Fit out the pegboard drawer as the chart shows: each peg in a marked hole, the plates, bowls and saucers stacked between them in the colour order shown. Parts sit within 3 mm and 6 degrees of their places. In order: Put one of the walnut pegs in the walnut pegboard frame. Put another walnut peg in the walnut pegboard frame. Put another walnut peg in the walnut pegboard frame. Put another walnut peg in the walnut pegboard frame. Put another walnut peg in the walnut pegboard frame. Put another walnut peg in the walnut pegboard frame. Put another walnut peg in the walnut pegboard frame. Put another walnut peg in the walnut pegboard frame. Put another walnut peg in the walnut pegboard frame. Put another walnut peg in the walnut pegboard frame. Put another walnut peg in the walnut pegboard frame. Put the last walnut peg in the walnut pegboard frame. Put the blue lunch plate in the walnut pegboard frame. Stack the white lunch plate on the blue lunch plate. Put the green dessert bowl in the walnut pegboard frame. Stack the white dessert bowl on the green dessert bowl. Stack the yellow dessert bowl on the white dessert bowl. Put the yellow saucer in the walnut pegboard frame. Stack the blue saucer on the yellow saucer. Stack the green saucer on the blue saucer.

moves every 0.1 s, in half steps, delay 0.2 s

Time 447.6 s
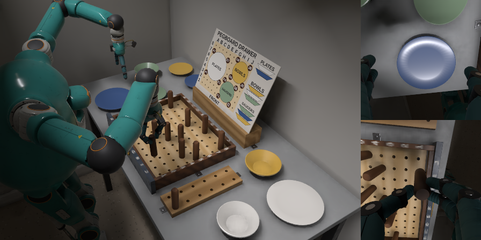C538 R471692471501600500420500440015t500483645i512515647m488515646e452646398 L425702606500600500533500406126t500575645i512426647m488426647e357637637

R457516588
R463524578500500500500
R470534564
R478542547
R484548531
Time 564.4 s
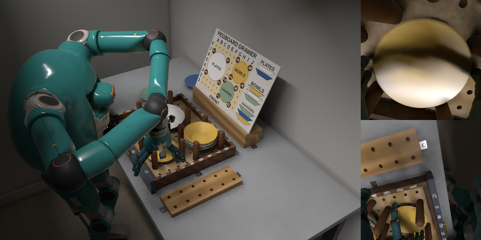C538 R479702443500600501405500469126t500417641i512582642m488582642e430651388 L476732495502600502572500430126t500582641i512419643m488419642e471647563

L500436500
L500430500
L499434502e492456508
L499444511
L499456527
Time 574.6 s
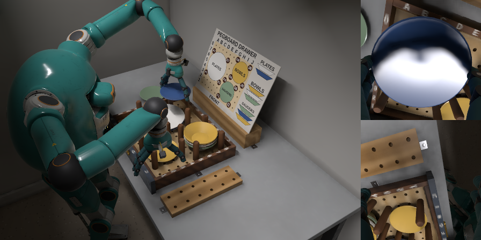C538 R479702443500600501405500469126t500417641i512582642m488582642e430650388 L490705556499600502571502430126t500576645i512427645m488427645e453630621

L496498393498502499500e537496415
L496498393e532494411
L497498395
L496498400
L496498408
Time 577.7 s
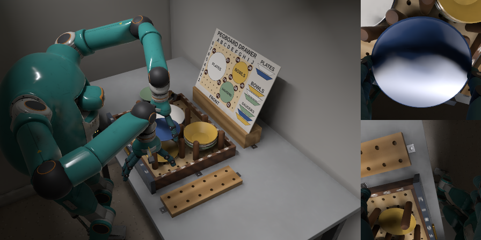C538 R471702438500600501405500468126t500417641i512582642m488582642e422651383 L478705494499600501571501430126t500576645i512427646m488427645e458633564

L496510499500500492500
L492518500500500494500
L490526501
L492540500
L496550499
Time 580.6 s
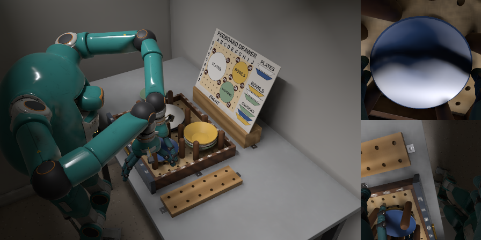C538 R471702438500600501405500468126t500417641i512582642m488582642e422651383 L476731494503600501572499430126t500583641i512418642m488418642e461646562

L500498500m500501500
L500490500m500501500
L500478500
L500458500
L500442500
L500434500
L499434502
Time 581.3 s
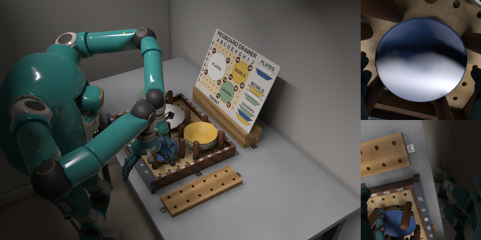C538 R471702438500600501405500468126t500417641i512582642m488582642e422651383 L476726494503600501572499430126t500583641i512418642m488419642e461643563

L497442513
L497454528
L492466554
L489474575e489470573
L486480595501500502500
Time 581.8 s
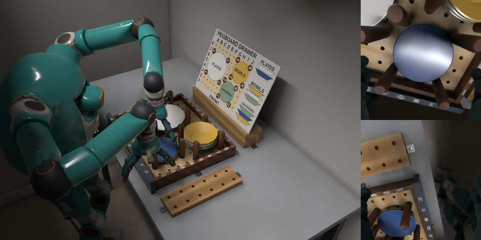C538 R471702438500600501405500468126t500417641i512582642m488582642e422651383 L475711497503600501571498430126t500583641i512418642m488419642e459634567

L483486606
L482492610
L482496610501500502500
L482498610
L482500610501500504500e449496596
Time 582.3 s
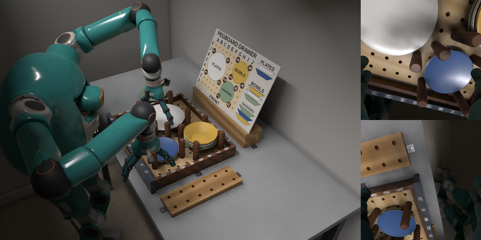C538 R471702438500600501405500468126t500417641i512582642m488582642e422651383 L472705522503600501571498430126t500583641i512418642m488419642e454628592

L482500610e442496592
L482502610e436502592
L482506612e430508587
L484506610501500502500e424510580
L482508610e418512574
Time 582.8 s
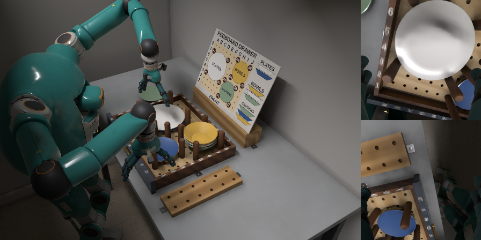C538 R471702438500600501405500468126t500417641i512582642m488582642e422651383 L467706552501600500571499430126t500583641i512418642m488419642e439628619

L481514609e418512563
L481516609501500502500
L483520608
L484528602
L485534591502500501500
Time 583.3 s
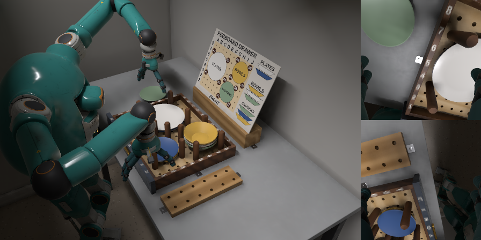C538 R471702438500600501405500468126t500417641i512582642m488582642e422650383 L462708582500600500571500430126t500583641i512418642m488419642e417631638

L489542575
L490548556501500502500
L494546533
L498542517
L500532506
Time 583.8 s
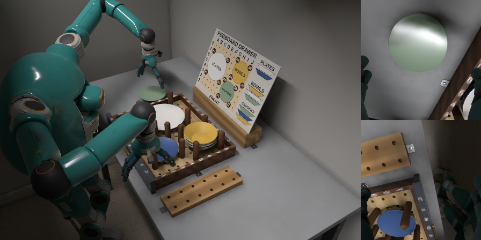C538 R471702438500600501405500468126t500417641i512582642m488582642e422651383 L458718604499600500571501430126t500583641i512418642m488419642e402636646

L500520500
hold
hold
hold
L504506501t500503498i500497498m500496498
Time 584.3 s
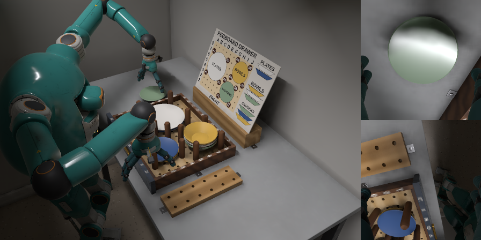C538 R471702438500600501405500468126t500417641i512582642m488582642e422651383 L458726606499600500571501430126t500583641i512418642m488419642e403637646

L511512501
L511528501i500497498m500497498
L507540502
L502544501e523510494
L501540502e517504495
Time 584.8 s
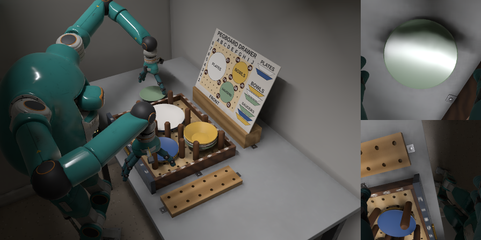C538 R471702438500600501405500468126t500417641i512582642m488582642e422650383 L460730606499600500571501430126t500586639i512416640m488416641e405638645

L500532500
L500524500
L500518500
L500512500
hold
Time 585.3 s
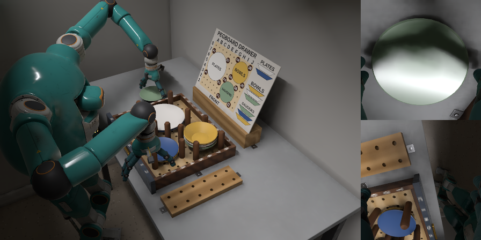C538 R471702438500600501405500468126t500417641i512582642m488582642e422651383 L460739607499600501571501430126t500586639i512415640m488415640e410641644

hold
hold
Lt500492505i500508505m500509505
Lt500488507i500512507m500512507
Lt500488506i500512506m500512506
Lt500490503i500512503m500511503
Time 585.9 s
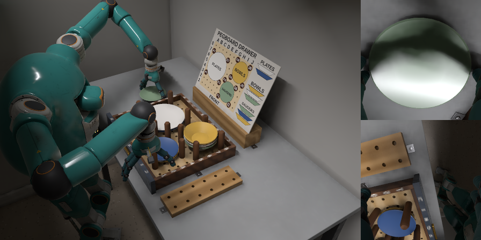C538 R471702438500600501405500468126t500417641i512582642m488582642e422651383 L460740607499600501571501430126t500582641i512418642m488419642e410641644

Lt500495501i500505501m500499500
Lt500501499i500500501m500501500
Lt500499501i500500501m500502501
Li500502502m500505502
L498500501t500492504i500508503m500508503
L497498503
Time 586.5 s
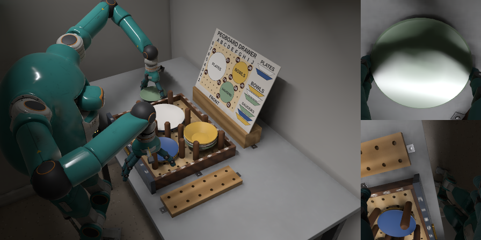C538 R471702438500600501405500468126t500417641i512582642m488582642e422651383 L460740607499600501571501430126t500577644i512425646m488425645e410641644

L497498503i500507502
Li500505501
L500498500
L500494500
L500486500
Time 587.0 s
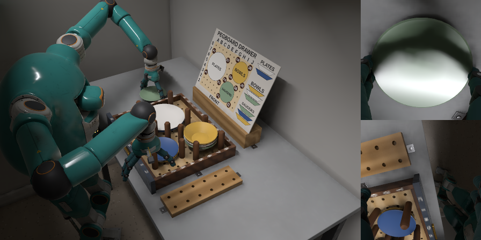C538 R471702438500600501405500468126t500417641i512582642m488582642e422651383 L460740607499600500571501430126t500577645i512427646m488426646e409641644

L499478498
L499470498
L499460498
L502450493
L503446487
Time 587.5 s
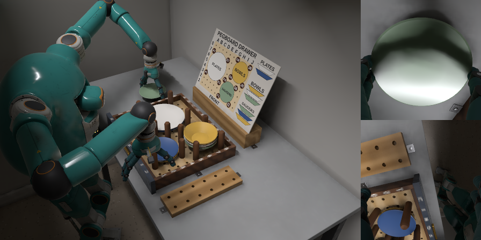C538 R471702438500600501405500468126t500417641i512582642m488582642e422651383 L459734607499600501571501430126t500576645i512427646m488426646e407640645

L505442474
L507440463
L509442450
L512446437
L513452424
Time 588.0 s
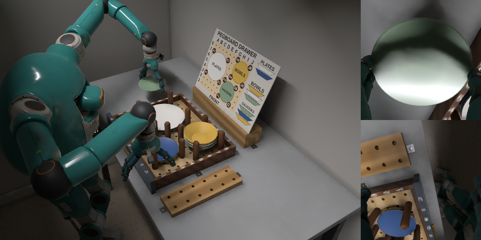C538 R471702438500600501405500468126t500417641i512582642m488582642e422651383 L461719600499600500571501430126t500576645i512427646m488426646e406636645

L515460415e562478463
L516466407
L519472400
L520480395
L518486396
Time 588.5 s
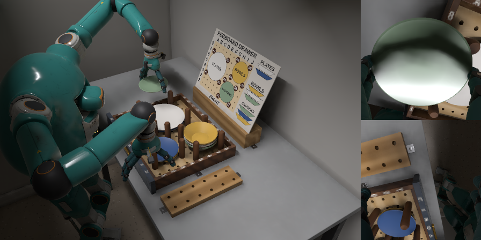C538 R471702438500600501405500468126t500417641i512582642m488582642e422651383 L464708578499600501571501430126t500576645i512427646m488426646e419631637

L518490396e573488426
L519494393e569488419
L519496393e565492416
L519496393e557496412
L518500396
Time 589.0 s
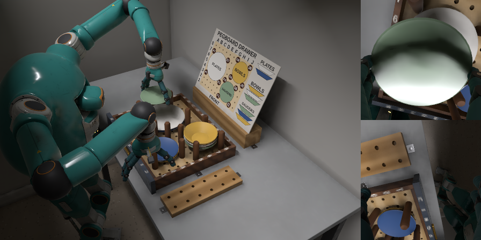C538 R471702438500600501405500468126t500417641i512582642m488582642e422651383 L469705550498600501571502430126t500576645i512427646m488426646e440628618

L517498394499500498500
L518502396
L518500396
L517502400
L515506409
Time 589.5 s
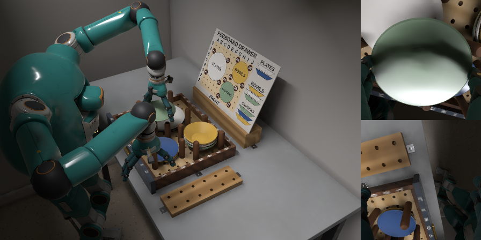C538 R471702438500600501405500468126t500417641i512582642m488582642e422651383 L474705521498600501571502430126t500576645i512427646m488426646e454629593

L514506420
L513508432
L510510445
L508514459e501506458
L503516474
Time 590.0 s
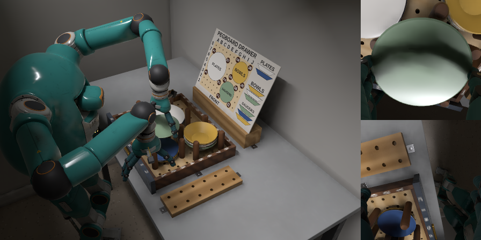C538 R471702438500600501405500468126t500417641i512582642m488582642e422651383 L478707499498600501571502430126t500576645i512427646m488426646e459633570

L501514489
L499508498
L501504502
hold
hold
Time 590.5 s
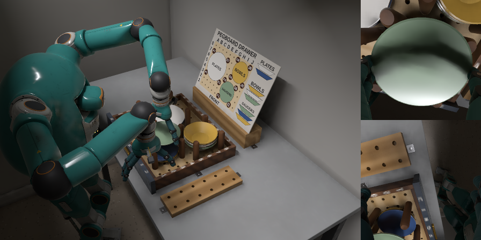C538 R471702438500600501405500468126t500417641i512582642m488582642e422651383 L479710494499600501571502430126t500576645i512427646m488426646e459635564

Lt500491504m500505502
L498498501498500501500
L496498501494500502500
L494500500494500502500
L491502498
L491510498
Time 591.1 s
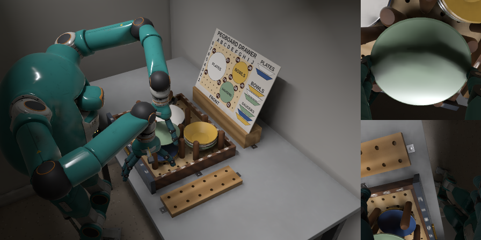C538 R471702438500600501405500468126t500417641i512582642m488582642e422651383 L478710494498600498571500430126t500576645i512426646m488425646e459635565

L494524500
L496538501
L498544501
L499544498
L499540498
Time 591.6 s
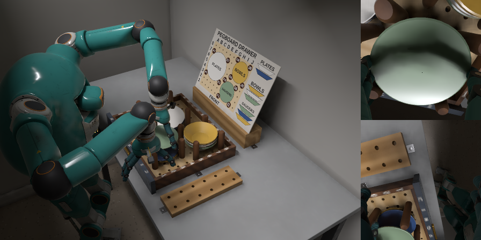C538 R471702438500600501405500468126t500417641i512582642m488582642e422651383 L476717494498600498571500430126t500576646i512426646m488425646e460638566

L500534500
L501528502
L500522500498500501500
L500518500
L500514500
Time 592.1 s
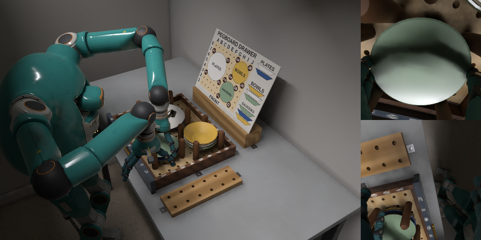C538 R471702438500600501405500468126t500417641i512582642m488582642e422651383 L476726494498600498571500430126t500576646i512426646m488425646e461643564

L500508500t500493502i500507502m500507502
L500504500
hold
hold
hold
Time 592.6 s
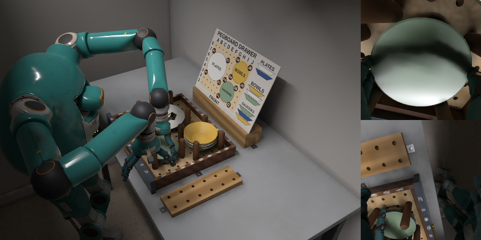C538 R471702438500600501405500468126t500417641i512582642m488582642e422651383 L476729494498600497571500430126t500576645i512427646m488426646e461646564

R500492500 L500502500t500496502i500503501m500503501
R498480501 L500500500t500499500i500499500m500499500
R494464502 L500492500t500501499i500498500m500498500
R490456503 L500478500t500503499i500497500m500497500
R480460503 L500458500t500504498i500497499m500497499
R474468505 L500442500t500507496i500493496m500494496
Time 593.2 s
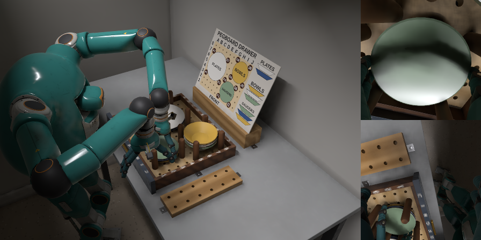C538 R470697438500600501405500468126t500417641i512582642m488582642e422649383 L476728494497600497571500430126t500577644i512425645m488424645e461645564

R478480504 L500434500t500504498i500495497m500495497
R486490504 L500434506m500497498
L497444519
L496454540t500499500
L491460567502500499500
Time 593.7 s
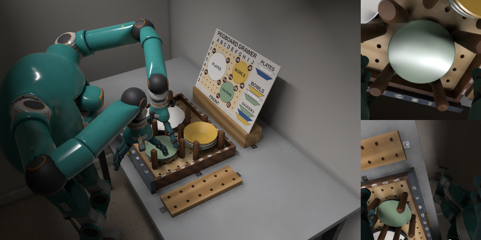C538 R465691439500600501405500468126t500417641i512582642m488582642e420646382 L476712495498600497571499430126t500583641i512419642m488418642e460637567

L488462588
L486468601e475468594
L485474606
L485478607
L485480607502500501500
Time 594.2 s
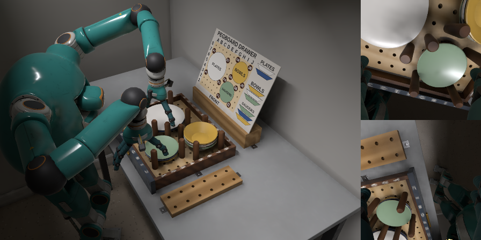C538 R465691439500600501405500468126t500417641i512582642m488582642e420646382 L473702516499600498571499430126t500582641i512418642m488418642e456629586

L484482610
L484484610502500499500
L484488610e436494585
L484488610
L486486609502500501500
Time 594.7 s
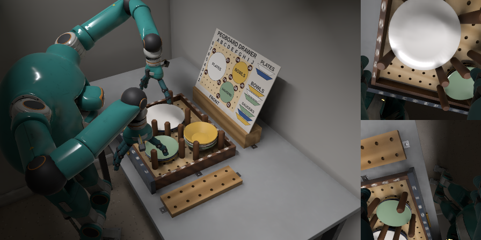C538 R465691439500600501405500468126t500417641i512582642m488582642e420646382 L469697546499600498571499430126t500582641i512418642m488418642e443626613

R500500500 L486488609
L485486606
L485486599502500499500
L488490586
L491492575
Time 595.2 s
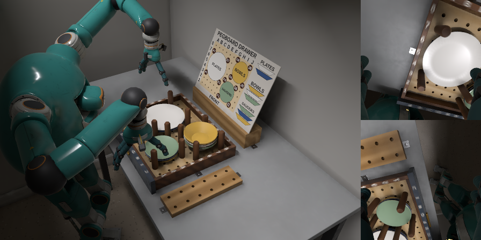C538 R465691439500600501405500468126t500417641i512582642m488582642e420646382 L465694575499600499571500430126t500582641i512418642m488418642e422627633

L493492560
L494494547
L496496532
L497498519
L498498509
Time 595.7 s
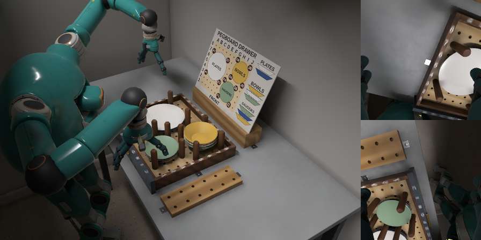C538 R465691439500600501405500468126t500417641i512582642m488582642e420646382 L463692592500600499571500430126t500582641i512418642m488418642e408630642

hold
hold
hold
hold
hold
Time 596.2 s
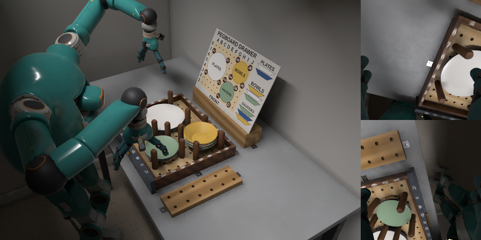C538 R465691439500600501405500468126t500417641i512582642m488582642e420646382 L463691594500600499571500430126t500582641i512418642m488418642e406630643

hold
hold
hold
hold
hold
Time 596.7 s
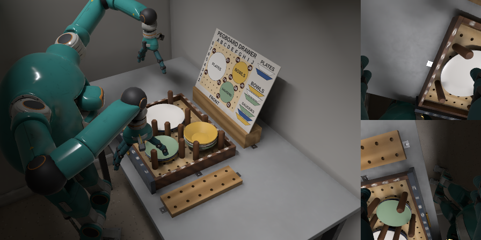C538 R465691439500600501405500468126t500417641i512582642m488582642e420646382 L463691594500600500571500430126t500582641i512418642m488418642e406630643

done
